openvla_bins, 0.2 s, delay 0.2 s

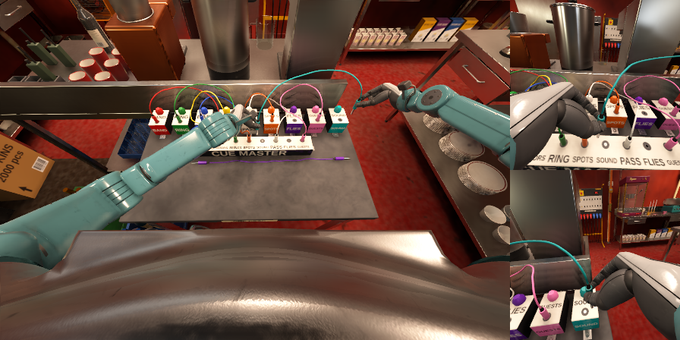R 391 -253 634, -62 9 78, 41 -81 43, 3, tips 16 34 124, 16 58 126, 6 44 66. L 4 -166 605, 64 13 76, 35 82 -44, 2, tips 15 -35 125, 16 -59 126, 7 -45 64. Base. Head 0 62. Camera 611, 0 -47 -88

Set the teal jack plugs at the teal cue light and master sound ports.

128 130 133 128 128 128 0 128 128 128 128 128 128 128 128 128 128 131 134 129 130 127 0 128 128 128 128 128 128 128 128 128 128 128 128 128 128
